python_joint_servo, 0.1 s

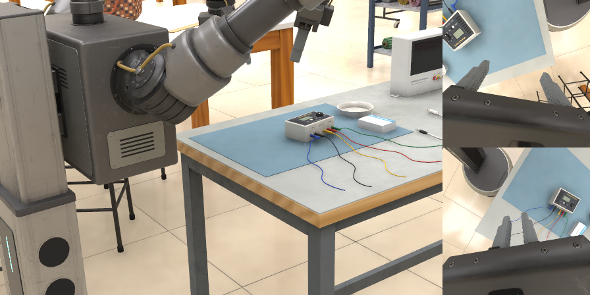R joints 140 40 -109 115 -66 51 -141, 414 -200 264, -11 31 -94, 70 70 15, 20. L joints 134 14 -104 115 -69 33 -114, 431 85 200, 7 1 -100, -80 60 -5, 95. Torso joints 634. Base. Camera -460 -1241 561, 51 79 -34, 83 -56 -5
right.servo_j([2.446, 0.705, -1.895, 2.008, -1.158, 0.883, -2.469])
right.gripper.move(0.020)
left.servo_j([2.339, 0.237, -1.823, 2.012, -1.204, 0.578, -1.994])
left.gripper.move(0.095)
torso.move(0.634)
base.move(0.000, 0.000, 0.000)

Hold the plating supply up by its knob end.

right.servo_j([2.395, 0.734, -1.895, 1.964, -1.143, 0.878, -2.375])
left.servo_j([2.310, 0.208, -1.827, 1.967, -1.217, 0.544, -1.842])
